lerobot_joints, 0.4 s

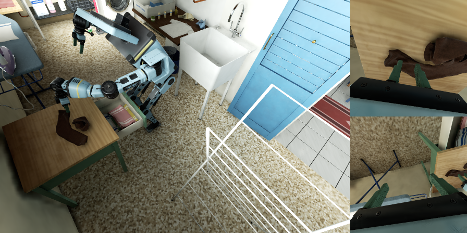R joints 117 76 -51 140 91 -100 62, 406 -316 962, 41 0 -91, 0 100 0, 110. L joints 113 2 -72 48 61 -91 42, 689 54 786, 17 6 -98, 2 100 7, 33. Torso joints 292. Base. Camera 645 1052 1806, -43 -40 -81, -77 62 10
{"right_j1.pos": 116.5, "right_j2.pos": 75.7, "right_j3.pos": -51.5, "right_j4.pos": 140.1, "right_j5.pos": 90.6, "right_j6.pos": -100.2, "right_j7.pos": 61.9, "right_grip.pos": 100, "left_j1.pos": 113.4, "left_j2.pos": 1.6, "left_j3.pos": -72.2, "left_j4.pos": 47.9, "left_j5.pos": 60.7, "left_j6.pos": -90.6, "left_j7.pos": 41.7, "left_grip.pos": 30, "t1.pos": 291.8, "forward.pos": 0.0, "left.pos": 0.0, "turn_left.pos": 0.0}

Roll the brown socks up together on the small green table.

{"right_j1.pos": 116.5, "right_j2.pos": 75.7, "right_j3.pos": -51.5, "right_j4.pos": 140.1, "right_j5.pos": 90.6, "right_j6.pos": -100.2, "right_j7.pos": 61.9, "right_grip.pos": 100, "left_j1.pos": 111.5, "left_j2.pos": 5.0, "left_j3.pos": -68.3, "left_j4.pos": 48.4, "left_j5.pos": 63.7, "left_j6.pos": -93.6, "left_j7.pos": 47.7, "left_grip.pos": 30, "t1.pos": 291.8, "forward.pos": 0.0, "left.pos": -0.1, "turn_left.pos": 0.0}
